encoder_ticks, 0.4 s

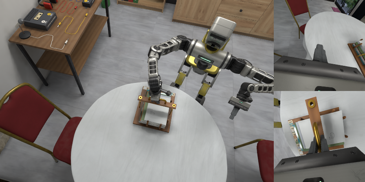R joints 107 23 -94 50 -65 98 -75, 565 -154 175, -7 25 -96, 96 26 0, 11. L joints 114 85 -96 138 -123 67 60, 449 298 200, 85 0 -53, -1 -100 0, 0. Torso joints 231. Base. Camera 1167 -30 1269, -47 -22 -86, -49 87 4
3263,2309,976,2617,1312,3161,1193,11,3349,3013,959,3618,651,2812,2728,0,231,0,0,2048

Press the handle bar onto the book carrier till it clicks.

3251,2312,972,2628,1307,3151,1196,0,3349,3014,959,3618,651,2812,2728,0,231,0,0,2048
